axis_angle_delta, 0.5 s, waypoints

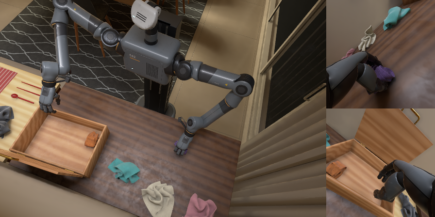R 515 -356 1043, 4 1 -100, 99 12 4, 34, tips 17 22 123, 26 72 124, 6 72 125, -15 72 121. L 358 352 818, 2 0 -100, -100 6 -2, 41, tips 17 -21 123, 26 -77 124, 6 -79 124, -15 -78 121. Base. Camera 774 319 2074, -44 -12 -89, -40 91 8

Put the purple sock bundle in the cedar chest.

right position: 0.0 0.0 0.0; rotation: -0.61 -0.79 0.02 0.4; gripper: 3.4; thumb: 0.0 0.0 0.0; index: 0.0 0.0 0.0; ring: 0.0 0.0 0.0
left rotation: -0.19 0.98 0.03 0.8; gripper: 1.8; thumb: 0.0 -1.1 -0.1; index: -0.1 1.1 -0.1; middle: 0.0 1.0 -0.1; ring: 0.1 1.0 0.0
base: 0.0 0.0 0.0
